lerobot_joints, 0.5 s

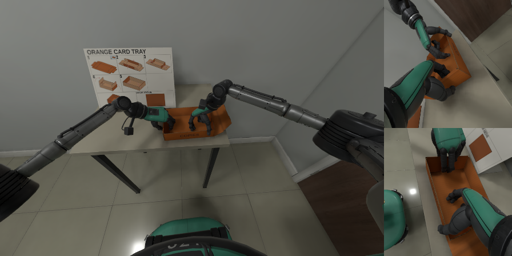R joints 73 39 -76 88 81 -68 3, 505 -93 31, -34 -8 -94, 65 70 -30, 74, tips 15 3 124, 24 92 125, 6 92 125, -10 40 66, -21 39 60. L joints 55 37 -56 84 91 -56 -63, 546 68 21, 20 -15 -97, -6 99 -16, 18, tips 19 -32 123, 24 -65 124, 6 -65 124, -10 -42 59, -21 -41 53. Torso joints 242. Camera 134 -8 491, 65 -8 -76, -10 -99 1
{"right_j1.pos": 72.7, "right_j2.pos": 38.7, "right_j3.pos": -75.9, "right_j4.pos": 87.7, "right_j5.pos": 81.0, "right_j6.pos": -67.8, "right_j7.pos": 3.0, "right_grip.pos": 77, "right_thumb_x.pos": 14.6, "right_thumb_y.pos": 3.0, "right_thumb_z.pos": 123.6, "right_index_x.pos": 23.7, "right_index_y.pos": 91.5, "right_index_z.pos": 125.1, "right_middle_x.pos": 6.2, "right_middle_y.pos": 91.5, "right_middle_z.pos": 125.2, "right_ring_x.pos": -9.5, "right_ring_y.pos": 40.3, "right_ring_z.pos": 66.1, "right_little_x.pos": -20.8, "right_little_y.pos": 39.2, "right_little_z.pos": 59.6, "left_j1.pos": 54.8, "left_j2.pos": 37.0, "left_j3.pos": -56.1, "left_j4.pos": 84.1, "left_j5.pos": 90.6, "left_j6.pos": -55.7, "left_j7.pos": -63.0, "left_grip.pos": 19, "left_thumb_x.pos": 19.0, "left_thumb_y.pos": -31.6, "left_thumb_z.pos": 122.8, "left_index_x.pos": 23.6, "left_index_y.pos": -65.2, "left_index_z.pos": 124.3, "left_middle_x.pos": 6.5, "left_middle_y.pos": -65.1, "left_middle_z.pos": 123.6, "left_ring_x.pos": -10.4, "left_ring_y.pos": -42.3, "left_ring_z.pos": 58.8, "left_little_x.pos": -21.4, "left_little_y.pos": -41.1, "left_little_z.pos": 53.3, "t1.pos": 242.2}

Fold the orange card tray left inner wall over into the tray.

{"right_j1.pos": 72.3, "right_j2.pos": 37.5, "right_j3.pos": -76.7, "right_j4.pos": 85.5, "right_j5.pos": 81.5, "right_j6.pos": -68.9, "right_j7.pos": 2.2, "right_grip.pos": 83, "right_thumb_x.pos": 14.6, "right_thumb_y.pos": 3.0, "right_thumb_z.pos": 124.6, "right_index_x.pos": 24.2, "right_index_y.pos": 91.0, "right_index_z.pos": 125.0, "right_middle_x.pos": 6.1, "right_middle_y.pos": 104.9, "right_middle_z.pos": 126.3, "right_ring_x.pos": -9.5, "right_ring_y.pos": 40.3, "right_ring_z.pos": 66.2, "right_little_x.pos": -20.6, "right_little_y.pos": 39.3, "right_little_z.pos": 59.7, "left_j1.pos": 52.7, "left_j2.pos": 39.2, "left_j3.pos": -55.3, "left_j4.pos": 87.0, "left_j5.pos": 88.9, "left_j6.pos": -51.8, "left_j7.pos": -64.4, "left_grip.pos": 0, "left_thumb_x.pos": 14.4, "left_thumb_y.pos": -52.5, "left_thumb_z.pos": 116.2, "left_index_x.pos": 21.5, "left_index_y.pos": -52.2, "left_index_z.pos": 121.2, "left_middle_x.pos": 6.1, "left_middle_y.pos": -52.4, "left_middle_z.pos": 119.9, "left_ring_x.pos": -10.4, "left_ring_y.pos": -42.2, "left_ring_z.pos": 57.9, "left_little_x.pos": -20.7, "left_little_y.pos": -41.2, "left_little_z.pos": 53.5, "t1.pos": 241.9}
